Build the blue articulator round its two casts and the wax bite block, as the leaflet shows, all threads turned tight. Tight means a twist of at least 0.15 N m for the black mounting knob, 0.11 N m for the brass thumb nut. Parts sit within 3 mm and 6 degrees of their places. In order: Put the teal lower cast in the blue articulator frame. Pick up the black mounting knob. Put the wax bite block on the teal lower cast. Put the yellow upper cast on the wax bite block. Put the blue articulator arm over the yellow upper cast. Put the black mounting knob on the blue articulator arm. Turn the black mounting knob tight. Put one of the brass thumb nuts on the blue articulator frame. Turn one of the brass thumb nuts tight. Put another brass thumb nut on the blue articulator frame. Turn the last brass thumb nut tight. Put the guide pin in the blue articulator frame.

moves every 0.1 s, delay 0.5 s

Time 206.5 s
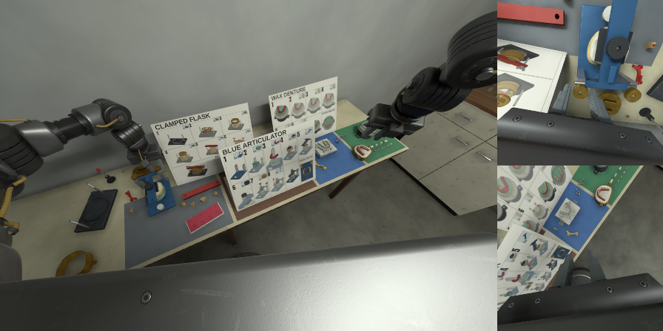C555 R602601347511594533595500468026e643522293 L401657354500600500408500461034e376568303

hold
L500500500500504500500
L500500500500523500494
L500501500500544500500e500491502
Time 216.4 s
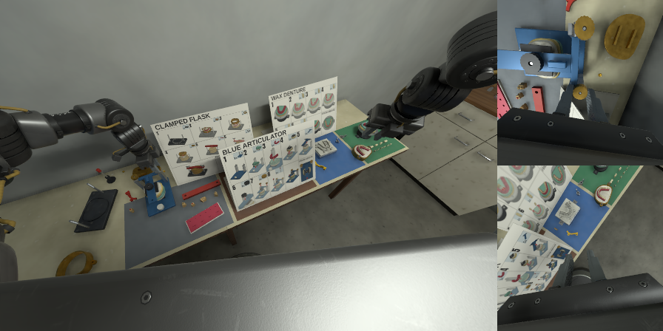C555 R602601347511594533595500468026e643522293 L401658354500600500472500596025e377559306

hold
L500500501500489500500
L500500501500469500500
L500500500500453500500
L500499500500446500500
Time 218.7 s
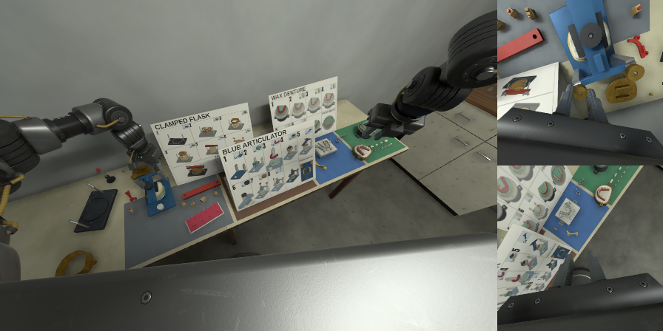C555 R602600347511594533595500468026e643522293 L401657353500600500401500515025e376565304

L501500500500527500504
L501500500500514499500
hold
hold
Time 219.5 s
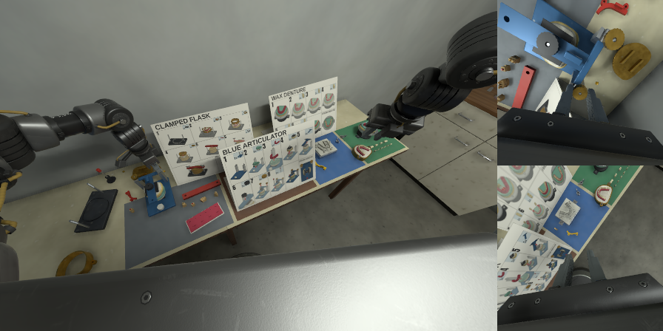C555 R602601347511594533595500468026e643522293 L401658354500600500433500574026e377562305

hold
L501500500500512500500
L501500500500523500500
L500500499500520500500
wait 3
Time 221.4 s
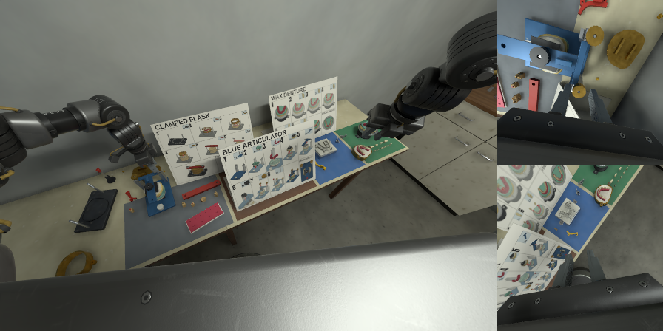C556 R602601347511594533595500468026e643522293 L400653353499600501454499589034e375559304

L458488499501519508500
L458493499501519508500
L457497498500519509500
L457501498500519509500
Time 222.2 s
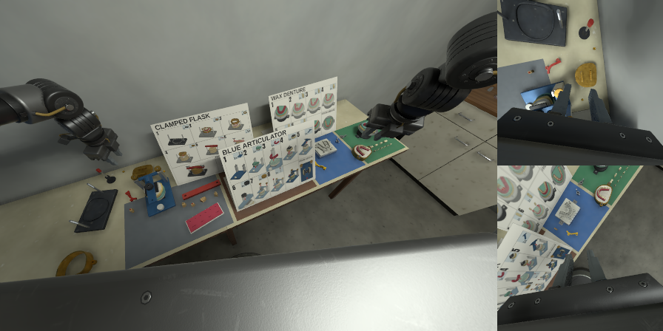C555 R602601347511594533595500468026e643523293 L367638353482598510505490599034e364546293

L462524500498515508500
L471525502499510506500e500519499
L484520503500505503500e500519499
L493511502e500511499
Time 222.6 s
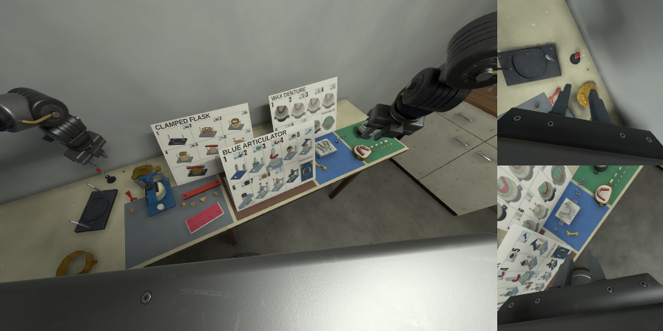C555 R602601347511594533595500468026e643523293 L350640352473595515531494595034e361547289

hold
L501500500
hold
hold
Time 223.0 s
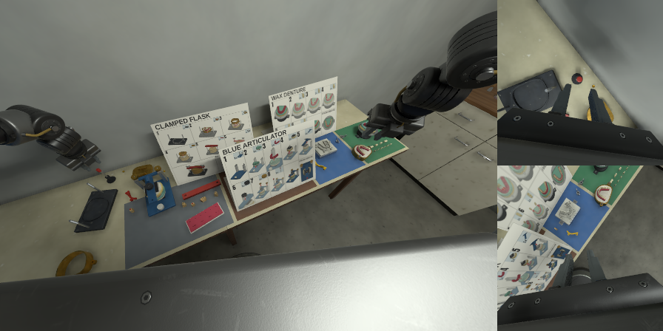C555 R602600347511594533595500468026e643522293 L337649352467593518548500588034e360552287

hold
L497510502
L493519503
L492523504
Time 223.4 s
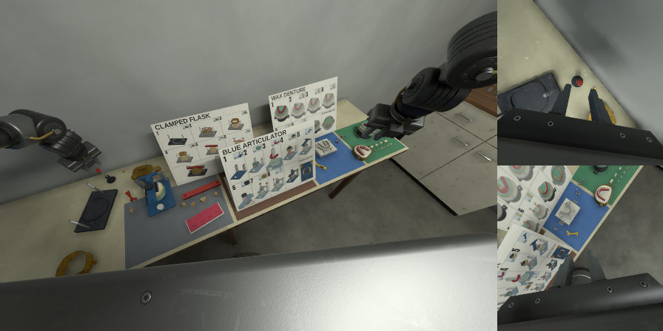C555 R602601347511594533595500468026e643522293 L336651353467592518549500587034e359555287

L492521504
L494517503
L495513502
L498507501
hold
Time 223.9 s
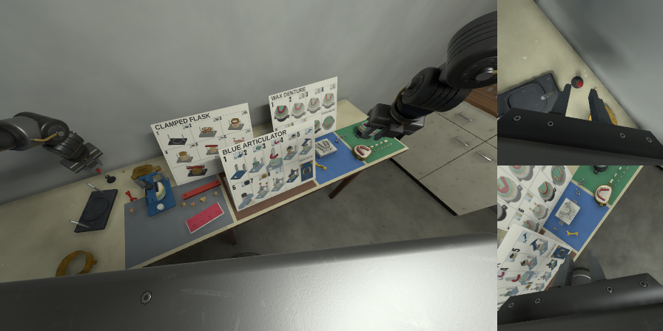C555 R602601347511594533595500468026e643522293 L334655354467592518549500587034e361558289

hold
L499499500500500500466
L499500500
hold
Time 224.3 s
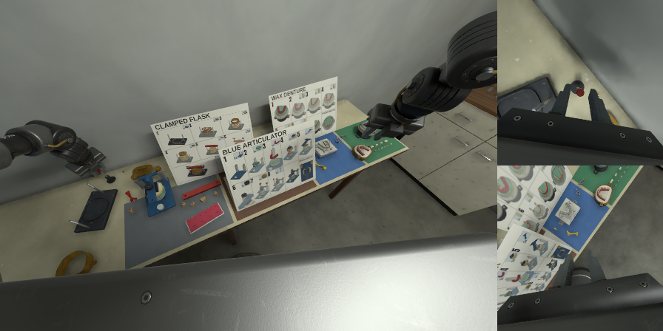C556 R602601347511594533595500468026e643522293 L332662355467593518548500587034e363563291

hold
hold
hold
hold
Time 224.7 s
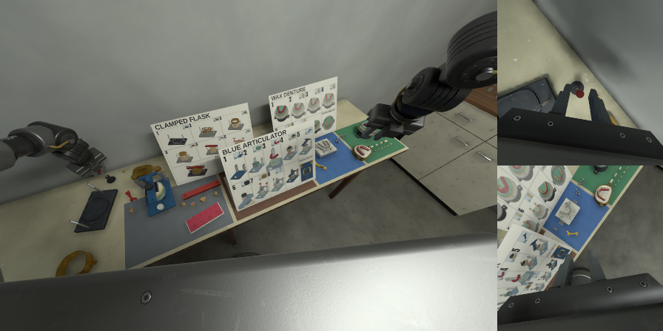C555 R602601347511594533595500468026e643522293 L331663355467592518549500587034e364564292

hold
hold
hold
L500486500
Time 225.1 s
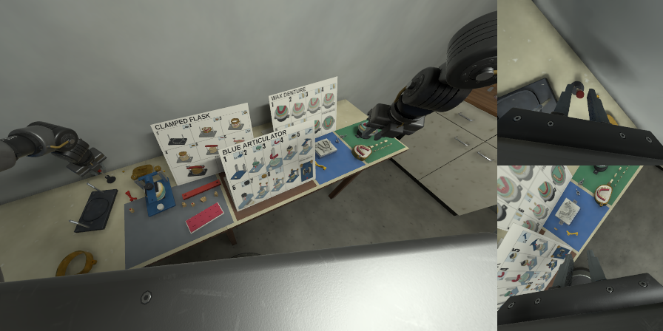C555 R602601347511594533595500468026e643522293 L331663355467592518549500587021e364564292

L501471499
L506457497500502500500
L515455492499506499500
L529462486498511499500
L541473480498516498500e484477474
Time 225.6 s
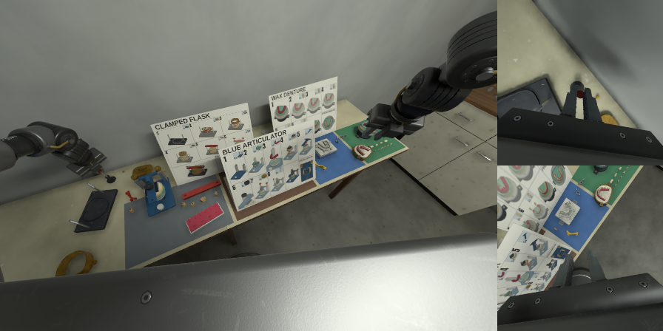C555 R602601347511594533595500468026e643522293 L332663355467593518549500587012e364564292

L547482477498519498500e486481475
L549486476497520498500e488488476
L550489476497520498500e491493481
L550491476498520498500e493493484
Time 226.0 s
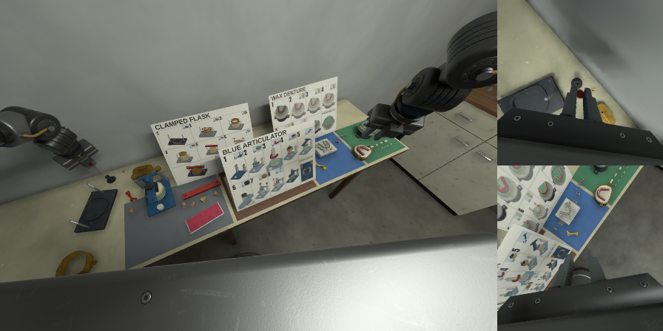C555 R602601347511594533595500468026e643522293 L335646353468593520553500585012e359554286

L550492475499520498500
L550492476499520498500
L550493475500520499500
L550493476500520499500
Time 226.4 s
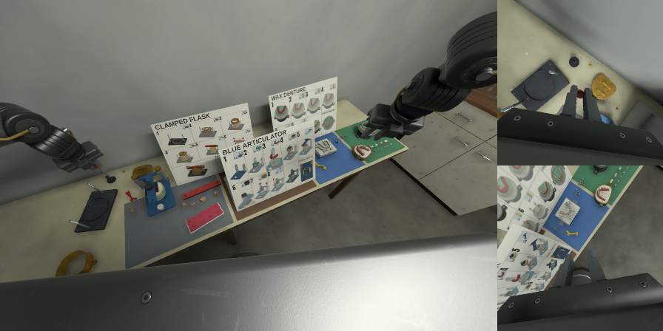C555 R602601347511594533595500468026e643523293 L354639344475594525573501568012e353547276

L550493475501520499500
L550494476501520500500
L549497476502520500500e505498511
L547500477502519500500e507499516
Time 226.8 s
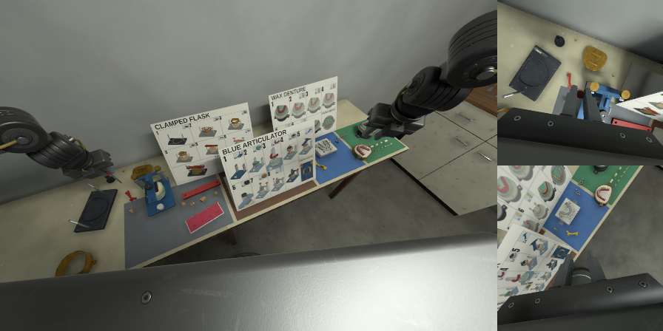C555 R602600347511594533595500468026e643522293 L373635334484594529589500546012e350545270

L536507482501514500500e507503516
L524512488501509500500e506507514
L512510494500505500500
hold
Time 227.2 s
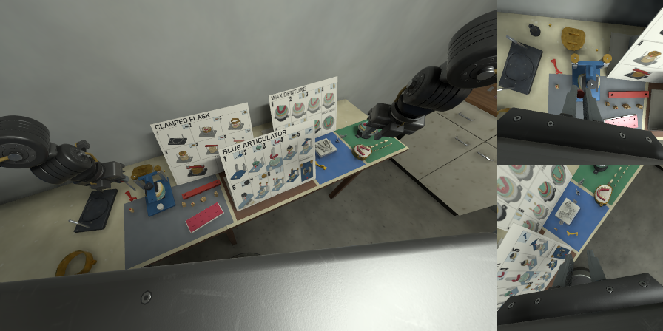C555 R602600347511594533595500468026e643522293 L393632325493594534598500520012e350544270

hold
hold
hold
L499506500
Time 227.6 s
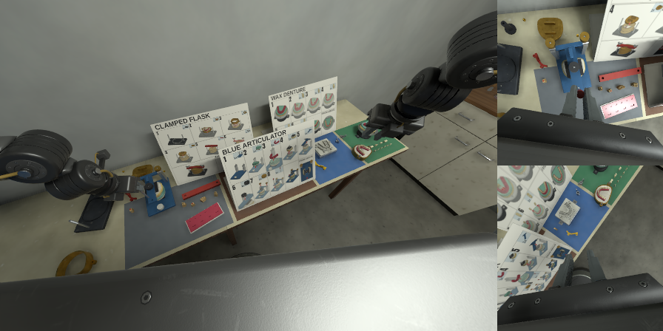C555 R602601347511594533595500468026e643522293 L406635318498593537600501503012e353545276

L499512501
L499515500
L500511500
L500506499
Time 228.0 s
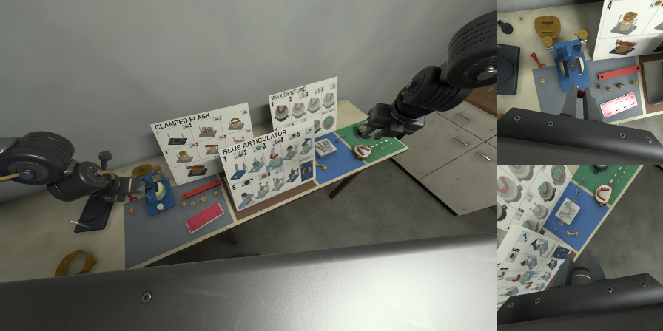C555 R602600347511594533595500468026e643522293 L407636318499593537600500502012e353545277

hold
L500500500
hold
hold
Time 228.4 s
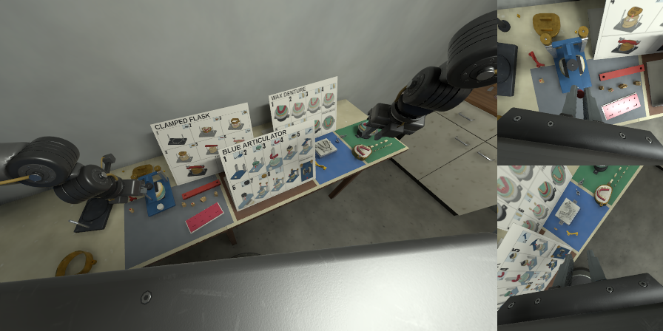C555 R602600347511594533595500468026e643522293 L406640318499593536600500502012e353548277

L500510500
L500520500
L499527500
L499527500
L500523499
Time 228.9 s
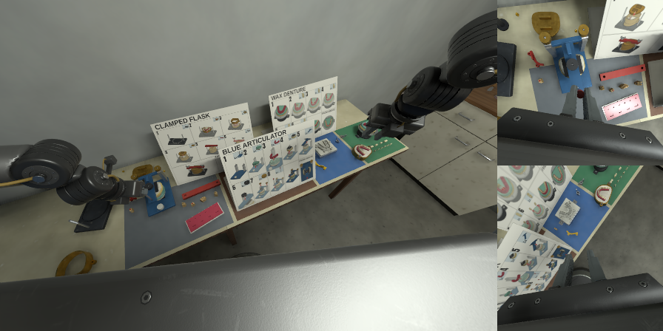C555 R602600347511594533595500468026e643522293 L406641318499593537600500502012e353549277

L500518499
L500513500
L500509500
L500505500
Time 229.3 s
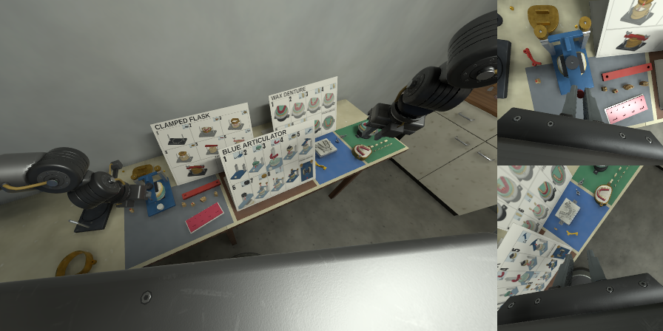C555 R602600347511594533595500468026e643522293 L406649318499593536600500502012e353554277

hold
hold
L500501500500500499516
hold
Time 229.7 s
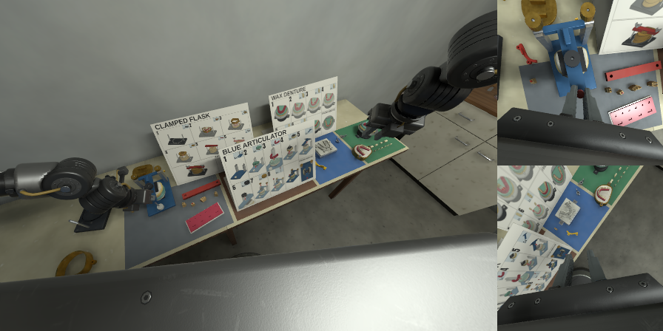C555 R602600347511594533595500468026e643522293 L406656318499593537600500502012e354559277

hold
L500500500
L500497500
L500486500e500487502
L500473500e500480501
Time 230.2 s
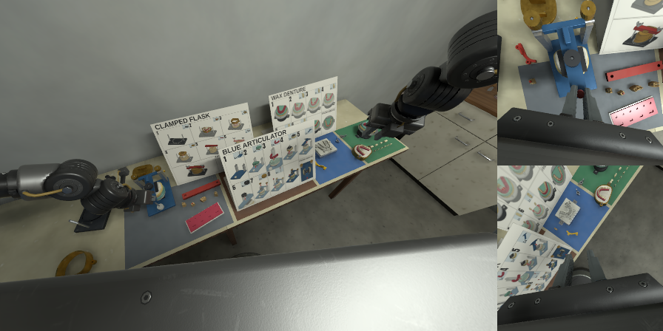C555 R602600347511594533595500468026e643522293 L406657318499593537600500502012e353560276

L500460500e499472500
L501454499
L500459500
L499469500
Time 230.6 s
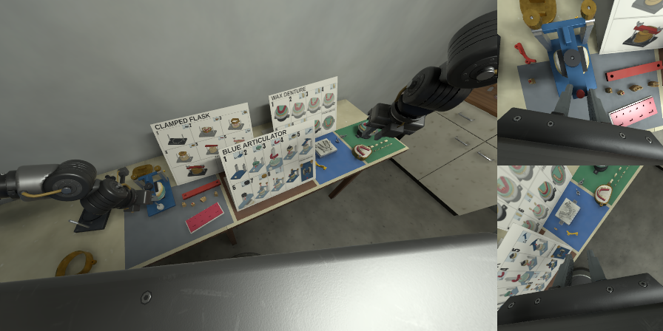C555 R602600347511594533595500468026e643522293 L406657318500593537600500502028e353560276

L499483500
hold
hold
hold
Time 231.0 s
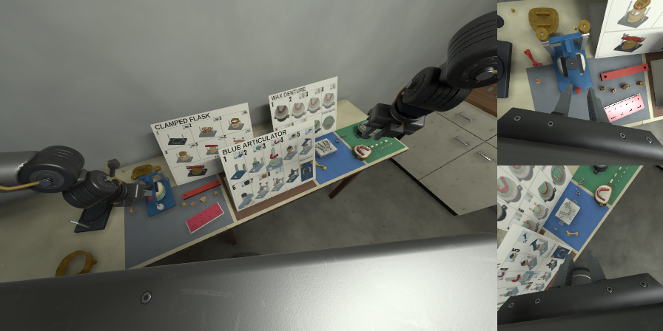C555 R602601347511594533595500468026e643522293 L406643318500593537600499502028e353551276

hold
hold
hold
hold
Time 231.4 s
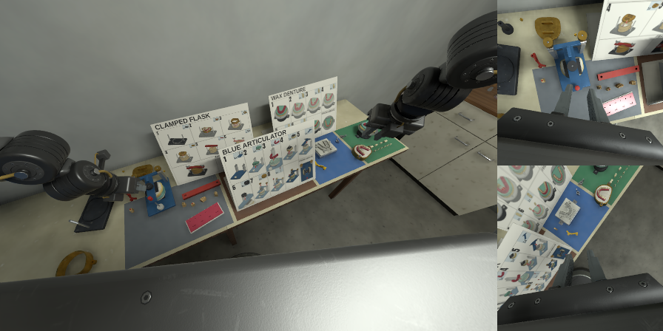C555 R602601347511594533595500468026e643522293 L406634318500593537600499502028e352545275

hold
hold
hold
hold
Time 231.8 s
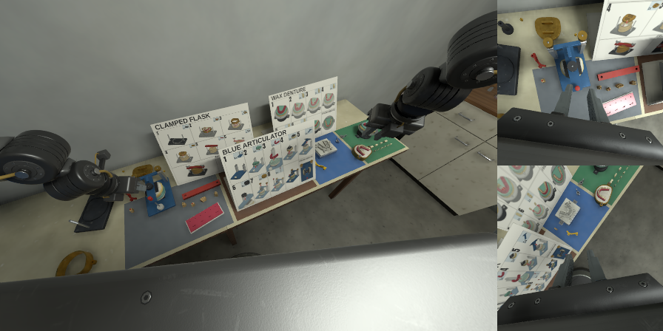C555 R602601347511594533595500468026e643522293 L406635318500593537600500502028e353545275

hold
hold
hold
hold
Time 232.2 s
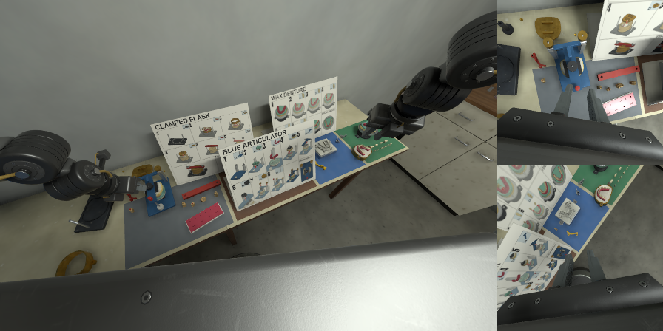C555 R602601347511594533595500468026e643522293 L406635318500593537600500502028e353545275

done
